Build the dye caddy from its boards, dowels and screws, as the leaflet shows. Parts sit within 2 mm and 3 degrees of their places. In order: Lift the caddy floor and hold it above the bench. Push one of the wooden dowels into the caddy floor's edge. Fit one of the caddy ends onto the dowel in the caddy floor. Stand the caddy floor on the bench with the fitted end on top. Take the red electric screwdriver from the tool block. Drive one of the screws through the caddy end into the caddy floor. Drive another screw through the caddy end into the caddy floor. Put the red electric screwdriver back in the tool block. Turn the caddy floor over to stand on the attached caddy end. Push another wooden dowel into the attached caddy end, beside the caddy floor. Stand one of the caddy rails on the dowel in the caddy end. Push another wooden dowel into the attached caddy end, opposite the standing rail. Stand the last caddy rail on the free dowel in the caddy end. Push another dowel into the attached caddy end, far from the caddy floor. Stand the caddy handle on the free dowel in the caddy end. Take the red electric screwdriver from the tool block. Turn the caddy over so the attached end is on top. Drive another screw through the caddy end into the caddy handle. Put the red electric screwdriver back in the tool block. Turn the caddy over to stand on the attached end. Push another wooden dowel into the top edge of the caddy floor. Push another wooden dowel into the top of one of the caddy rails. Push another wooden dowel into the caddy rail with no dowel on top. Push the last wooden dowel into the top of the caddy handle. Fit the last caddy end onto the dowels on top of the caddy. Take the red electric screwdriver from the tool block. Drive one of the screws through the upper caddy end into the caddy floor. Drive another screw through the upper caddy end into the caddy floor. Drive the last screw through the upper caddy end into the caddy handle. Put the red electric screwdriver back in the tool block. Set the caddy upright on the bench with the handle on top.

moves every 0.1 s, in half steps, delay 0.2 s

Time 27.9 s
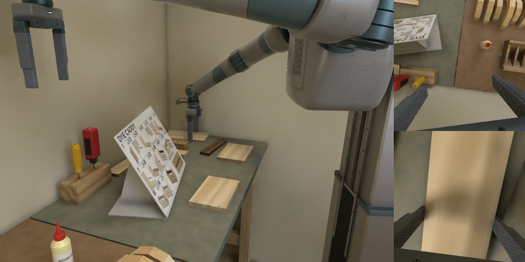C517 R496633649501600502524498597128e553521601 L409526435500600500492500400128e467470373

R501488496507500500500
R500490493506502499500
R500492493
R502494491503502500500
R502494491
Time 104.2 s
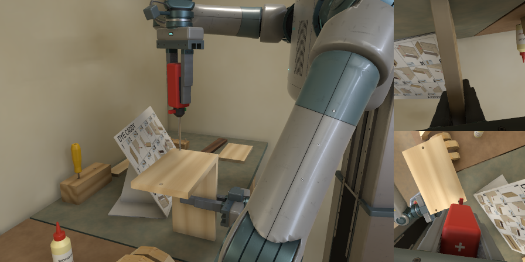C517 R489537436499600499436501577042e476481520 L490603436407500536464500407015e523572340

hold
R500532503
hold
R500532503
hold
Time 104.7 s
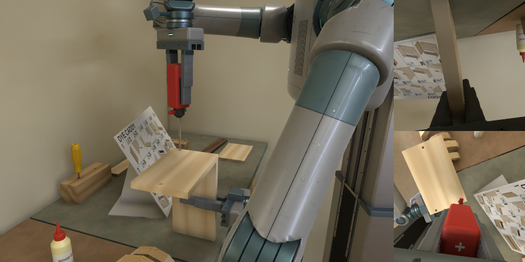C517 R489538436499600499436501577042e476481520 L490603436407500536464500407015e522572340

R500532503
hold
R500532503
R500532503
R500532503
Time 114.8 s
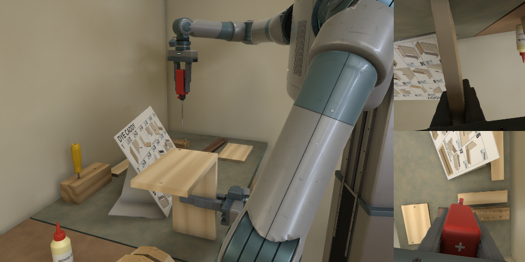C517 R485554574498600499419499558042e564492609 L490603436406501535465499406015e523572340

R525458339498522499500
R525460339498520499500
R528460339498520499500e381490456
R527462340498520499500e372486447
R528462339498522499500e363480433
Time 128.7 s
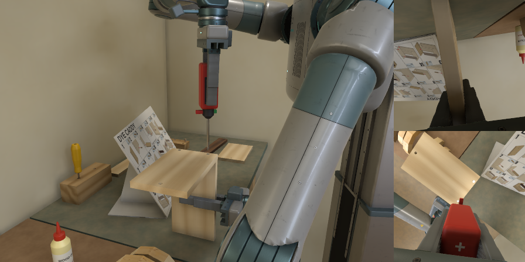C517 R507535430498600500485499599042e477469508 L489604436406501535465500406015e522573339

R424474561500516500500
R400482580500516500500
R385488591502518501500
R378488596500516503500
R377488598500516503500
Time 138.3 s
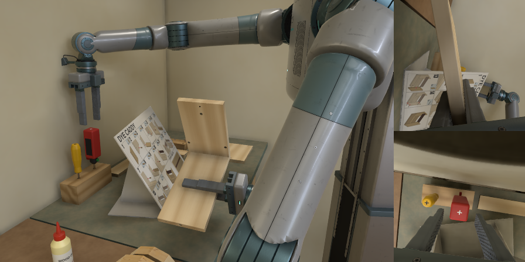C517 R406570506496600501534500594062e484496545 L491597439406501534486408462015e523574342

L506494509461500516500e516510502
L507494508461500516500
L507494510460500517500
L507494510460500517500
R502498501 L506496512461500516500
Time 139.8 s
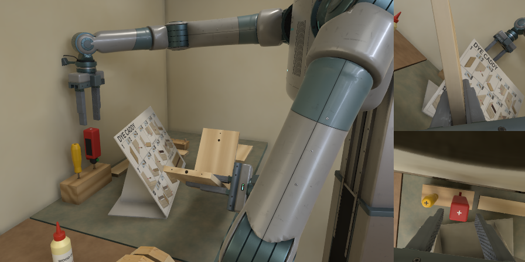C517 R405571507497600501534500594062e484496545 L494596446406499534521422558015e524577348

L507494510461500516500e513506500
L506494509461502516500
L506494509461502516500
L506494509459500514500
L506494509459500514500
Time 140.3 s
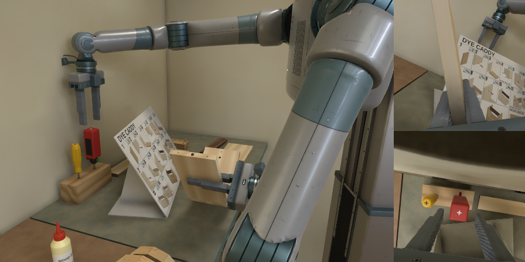C517 R405570507496600501534500594062e484496545 L494595449406499534530449580015e526578350

L507494508461500516500
L505494506462500514500
L504494505465500514500e511506498
L502498504472500511500
L504504501480500507500
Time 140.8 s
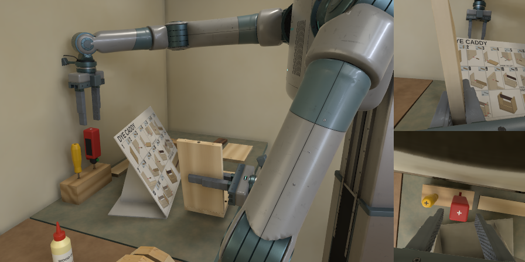C517 R405571507496600501534500594062e484496545 L495595450406499535534482592015e525579352

L504512501489502504500
L503518500
L503514500500500500500
L503506500
hold
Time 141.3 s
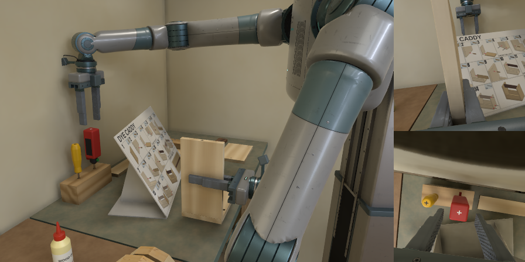C517 R405570507496600501534500594062e484496545 L495597451406499535535499594015e527580351

hold
hold
L501498498
L501502498
L503502500500500500500
L503502500
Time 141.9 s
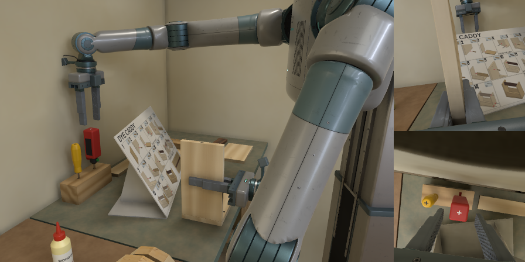C517 R405571507496600501534500594062e484496545 L495598451406499535535499594015e527580352

L503502500
L503502500
L503502500
L503504500
hold
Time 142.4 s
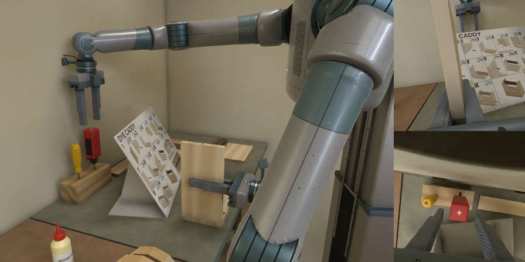C517 R405570507496600501534500594062e484496545 L496599451406499535535500594015e528580352

L500496500501500498500
hold
hold
hold
hold
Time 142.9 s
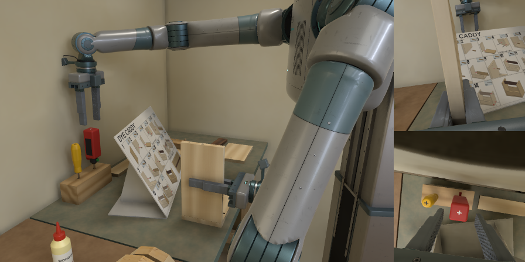C517 R405571507497600501534500594062e484496545 L496599451406499535535500594015e528580352

hold
L503498500499500502531
hold
hold
hold
hold
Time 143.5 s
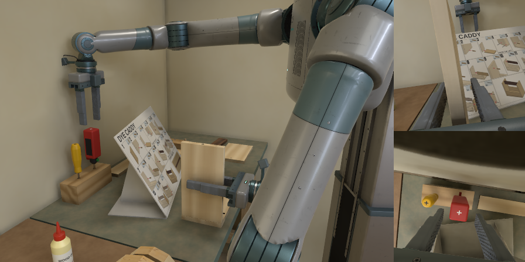C517 R405570507496600501534500594062e484496545 L496599451406498535535501594046e528580352

hold
L507500498
L520500493
L539500484
L558500479
R507492500 L576498472
R512482504500502500500 L594498465e577518468
R522470514502508501500 L607500460e590516463
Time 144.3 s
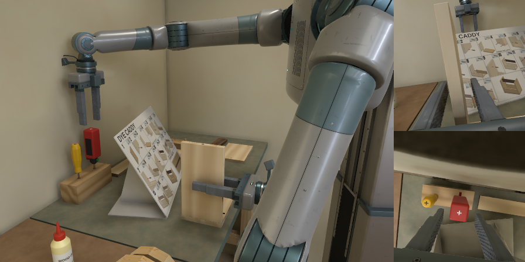C517 R405571507497600501534500594062e484496545 L501599449406499535535501594046e531581350

R534462531503518500500 L611500458e608514456
R551456556504530501500 L599498464e592508464
R570456587506538499500 L575500474
R584456608506542499460 L546498485
R593460619506542499460 L523500492
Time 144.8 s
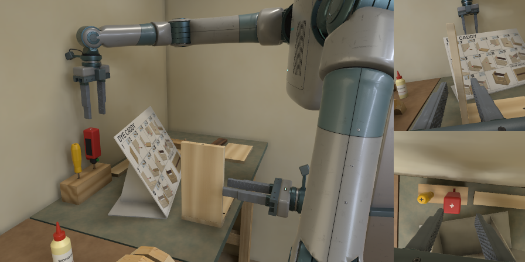C517 R411565511496600503542499591062e487493552 L523599441406499535535501594046e551585342

R598464623504542501470e582480611
R599466624504540501500e589478604
R601472623504538501500
R602480624506536499500
R602494624507536500500
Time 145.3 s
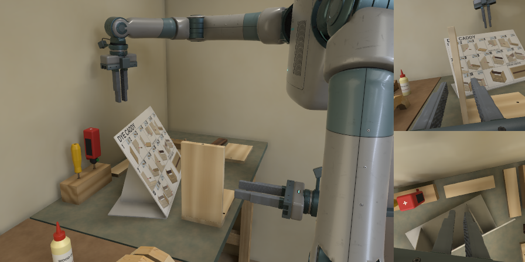C517 R430556537497600508569496573017e504488577 L528600439406499535535501594046e556585341

R599508624506536502500
R597528620506534502500e607510570
R595548616506534502500e603512559
R590566610506532502500 L501498498
R587578605506532502500
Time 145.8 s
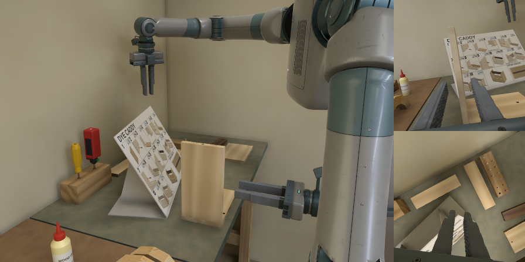C517 R451556564498599513586495551017e528488596 L528600439406499535535501594046e555585341

R582586601505532504500
R580592597505532504500
R578598593506532505500
R573604590506532505500
R568612583506532505500
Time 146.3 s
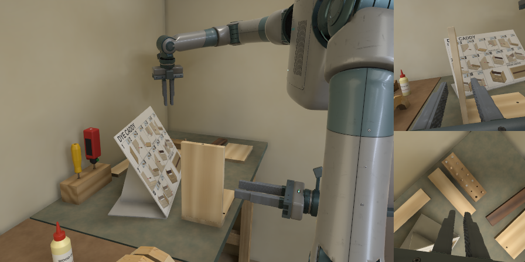C517 R470574588499599517596496528017e549493605 L528599439406499535535501594046e555585341

R560622573505532506500
R547626558505528506500e510526500
R533618540504520505500
R520598523503512502500
R512570511503506502500
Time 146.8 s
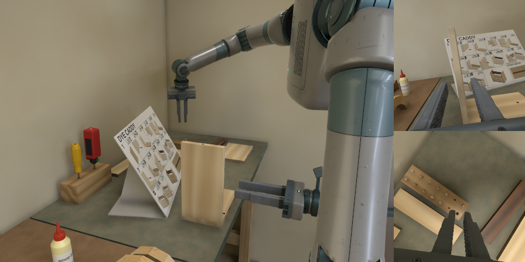C517 R484600606501598521600498504017e559499608 L528599439406499535535501594046e555585341

R508542503
R504518501
hold
R501498498500500500500
hold
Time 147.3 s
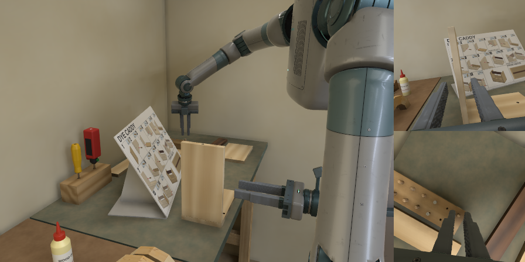C517 R487615609501597523600500498017e557503606 L528599439406499535535501594046e555585341

hold
R501506496
R501516496
R501526496
R500530497
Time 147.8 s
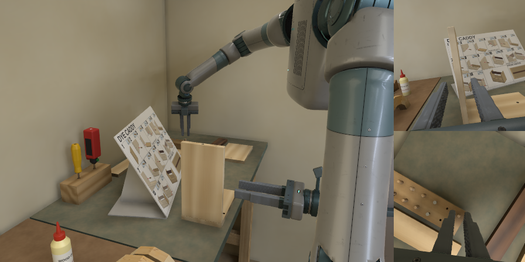C517 R487616609501597523600500498017e556503606 L528599439406499535535501594046e555585341

R500528497
R501522498
hold
R502502497
hold
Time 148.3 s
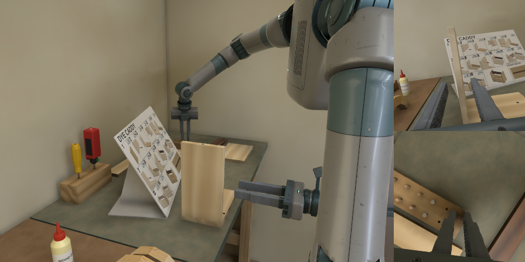C517 R486622609501597523600500498017e554506605 L528599439406499535535501594046e555585341

R502498497500500500483
R501498498
hold
hold
hold
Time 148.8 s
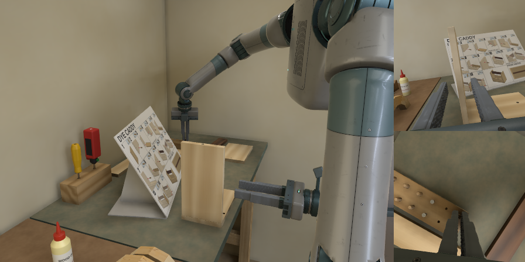C517 R487623609501597523600499498006e554507605 L528599439406499535535501594046e555585341

hold
hold
hold
R501484498
R501466498
R501442498
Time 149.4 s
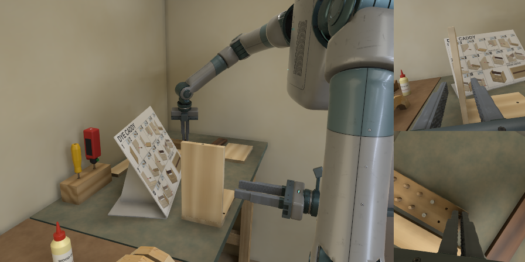C517 R486623609501597523600499498006e554507605 L528599439406499535535501594046e555585341

R502426497
R503430490500494500500
R503444480498488499500
R503462462495474496500
R503472442494460495500e503486502
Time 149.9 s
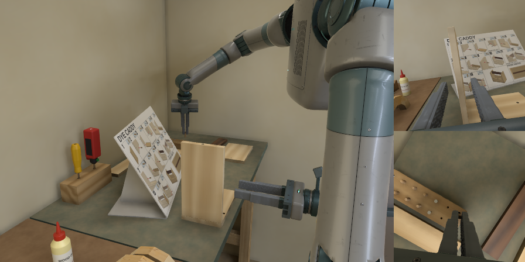C517 R486612608500597523600500499006e558502607 L528599439406499535535501594046e555585341

R503478412492444494500e497490500
R503482382490432493500e487494498
R507484358490426493500
R507488343490426493500
R507490338491428496500
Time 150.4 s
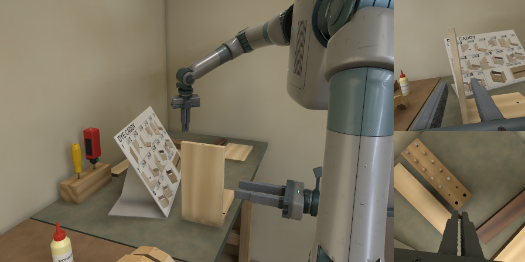C517 R487606594497598518595497531006e559500608 L528599439406499535535501594046e555585341

R505494336492432497500
R506496335491434498500e438518479
R506498335493434500500e426520472
R508500336493434500500e416520465
R508500336494436501500e410528457
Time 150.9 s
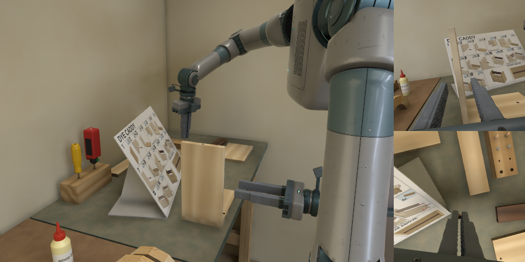C517 R487604559493599509565497576006e550503605 L528599439406499535535501594046e555585341

R508502336495436504500e404530448
R506502335495434504500
R508504336495432506500
R505506336495432506500
R507510338497430508500e395538409
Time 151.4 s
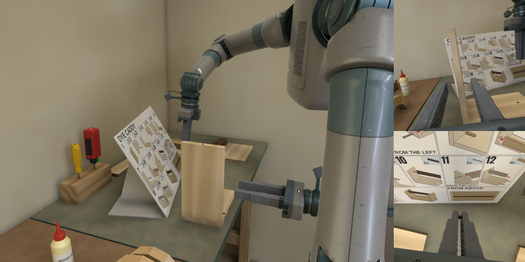C517 R489605524489599501520501598006e530509595 L528599439406499535535501594046e555585341

R506512342497428510500e399532402
R506514355499426512500e409526405
R506516375499430512500e429526414
R507516408497442510500e451516436
R505516436498456509500e468512456
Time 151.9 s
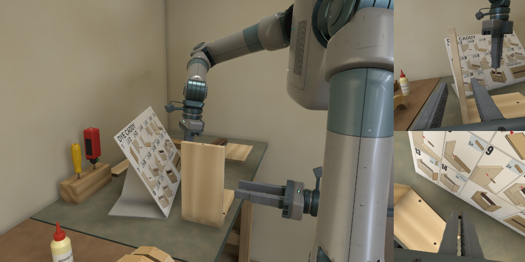C517 R489607489485599492466502594006e508517575 L528599439406499535535501594046e555585341

R503518462498472506500
R502520477499482504500
R501516488
hold
hold
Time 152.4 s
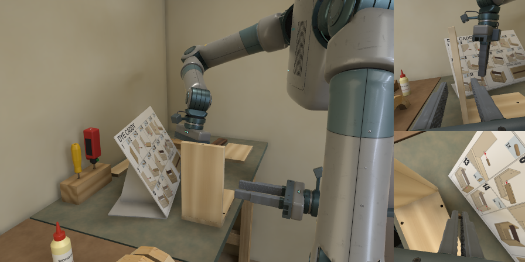C517 R490611475483597486438500578006e500520565 L528599439406499535535501594046e555585341

hold
hold
hold
R500498500
hold
R500500500
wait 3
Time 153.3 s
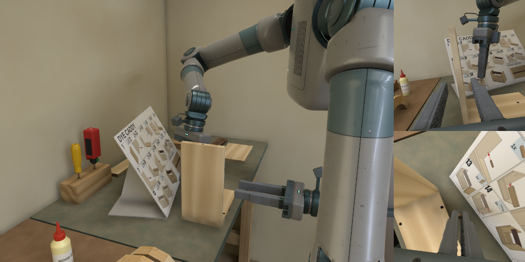C517 R490613474482597486437500577006e500521564 L528599439406499535535501594046e555585341

R508504489501500498500
R515510476
R523518460504500498500
R526524452504500498500
R525528454
R518530466501498498500
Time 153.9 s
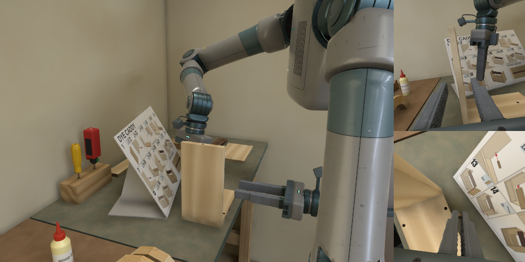C517 R491614471483598486437500577006e499524560 L528599439406499535535501594046e555585341

R513532482
R506530495e501516488
R503528500e504512495
R500522500e502508494
R500518500
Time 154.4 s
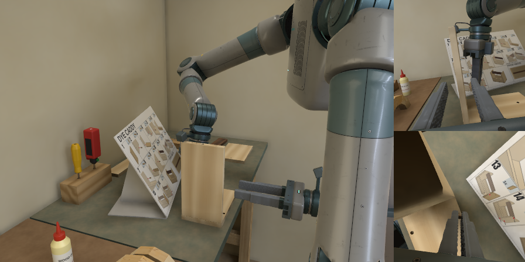C517 R495621464485598488436500577006e497531553 L528599439406499535535501594046e555585341

R503514500
R503510500
hold
hold
hold
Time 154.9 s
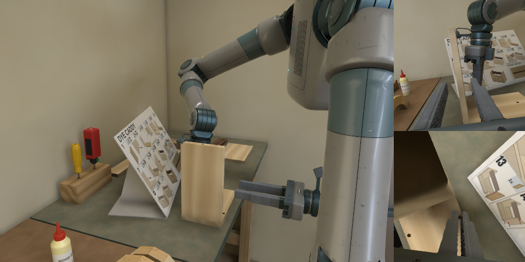C517 R495625464484598488436500577006e497532552 L528599439406499535535501594046e555585341

R500514500
R500520500
R500520500
R500516500
hold
hold
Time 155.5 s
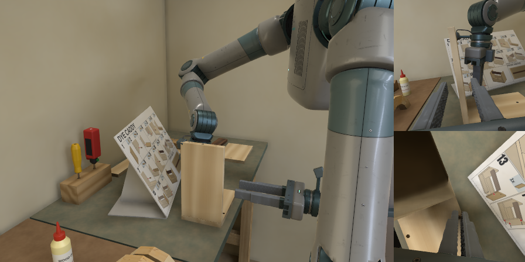C517 R495626464484598487436500577006e498533552 L529599439406499535535501594046e555585341

R500506500
R500500500502500501511
R500498500
hold
hold
R504494501
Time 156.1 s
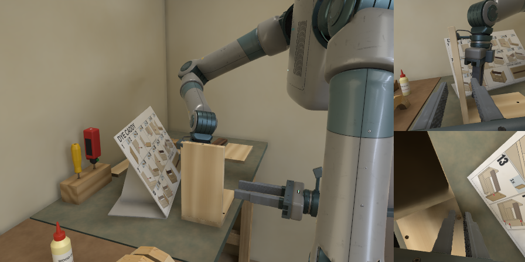C517 R495627464484598488436499577017e498533552 L528600439406499535535501594046e555585341

R503482500
R500468503
R493450512
R488438526
R478428546e500432550
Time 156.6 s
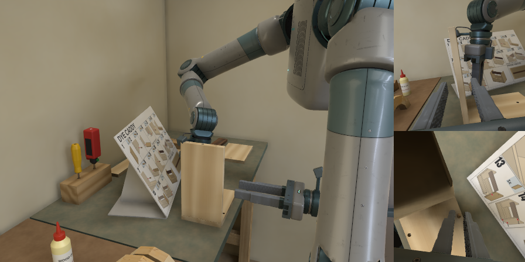C517 R495623464484598488436499577017e497532552 L528599439406499535535501594046e555585341

R474422561e506420562
R474404558501498498500e504406561
R477384550502496497500e503398552
R472370554504490498500e510384557
R463368570505486496500e523374562
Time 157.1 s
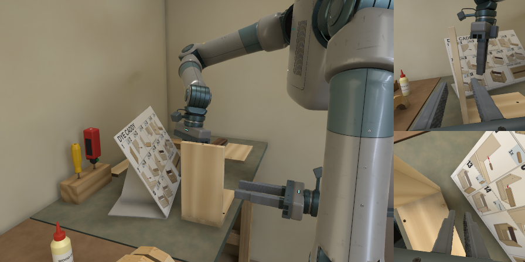C517 R490606475484598488436499576017e498518563 L528599439406499535535501594046e555585341

R453376590508484496500e542382574
R447384600506484495540e556392575
R443396610505484496540e568408573 Le499498502
R439402614505486496540
R436410619507486498522
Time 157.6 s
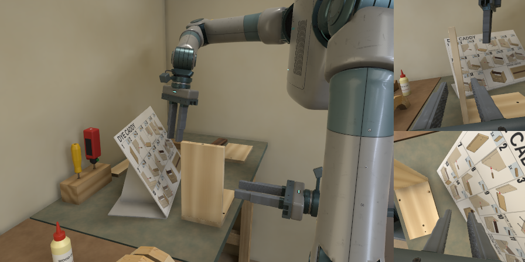C517 R480579492488599490428498569047e504493577 L528599439406499535535501594046e555585341

R433416622507486498500
R431428628507484498500
R429442632506484495500
R427462638506482495500
R425478641508482496500e522496514
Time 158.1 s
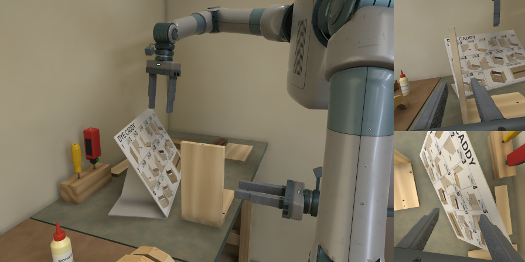C517 R465560520491599493420497560079e520479590 L528599439406499535535501594046e555584341

R423490642507482498500e514496508
R423494642507482498500
R426494639507482498500
R429500632508482496500
R441522613508482496500
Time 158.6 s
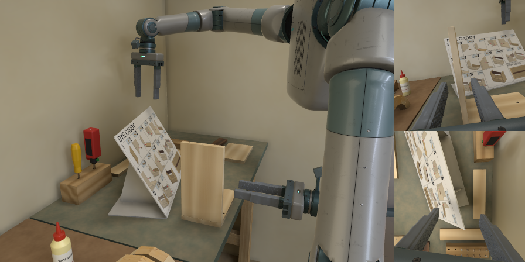C517 R448556551496600495413499549079e526478594 L528599439406499535535501594046e555585341

R451548588508484496500e467522478
R468588559e466538479
R481618536506492499500e472550481
R490646520504494501500e470568480
R493658512504494501500e471572476
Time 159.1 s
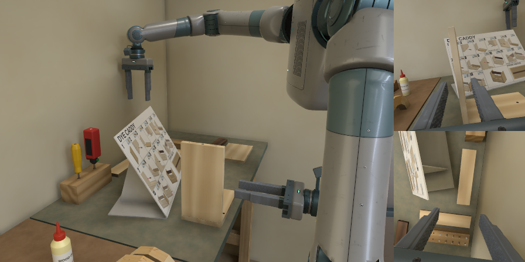C517 R437566572500600498408501539079e520482591 L528599439406499535535501594046e555585341

R493662510
R495660506
R496648505
R498628503
R497594500e477556468
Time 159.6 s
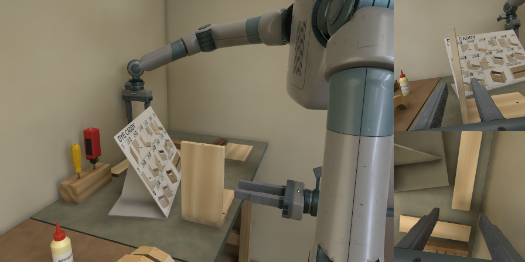C517 R435600576501600499407501536079e514498585 L528599439406499535535501594046e555585341

R500562500
R501530498
hold
hold
hold
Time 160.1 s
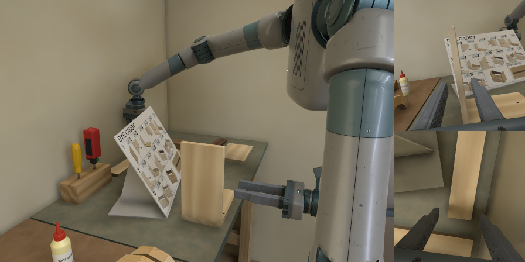C517 R434618576500600500407500536079e510510580 L528599439406499535535501594046e555585341

hold
hold
R501496496
hold
hold
R502496497
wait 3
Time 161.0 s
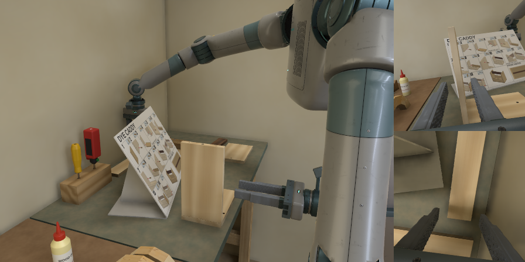C517 R434618576500600500407500536079e510510579 L528599439406499535535501594046e555585341

R503510500
R503526500
R504546498
R504558498
R504554498
R502544497
